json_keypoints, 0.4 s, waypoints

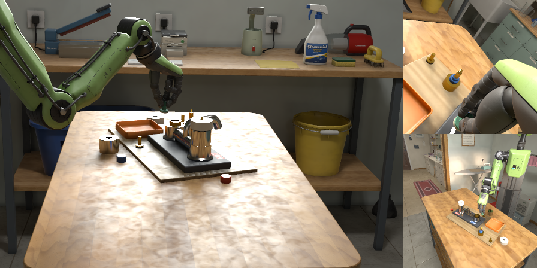R 595 -175 119, 0 0 -100, 100 -7 0, 1, tips 15 37 124, 24 52 126, 6 54 126, -10 40 60. Base. Camera -503 -1512 547, 65 70 -28, 74 -67 4
{"arm": {"points": [594.3, -175.0, 239.3, 584.4, -174.4, 119.3, 604.9, -175.7, 119.4], "thumb": [15.2, 37.1, 124.0], "index": [23.6, 51.6, 125.6], "middle": [5.7, 53.8, 125.8], "ring": [-9.9, 40.4, 60.1]}, "base": [0.0, 0.0, 0.000]}

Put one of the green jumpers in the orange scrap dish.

{"arm": {"points": [587.2, -92.4, 196.8, 577.7, -94.6, 76.8, 597.3, -90.5, 76.9], "thumb": [15.8, 42.9, 122.6], "index": [23.2, 50.2, 125.8], "middle": [6.1, 50.6, 124.5], "ring": [-9.9, 40.9, 59.0]}, "base": [-0.1, 0.0, 0.000]}
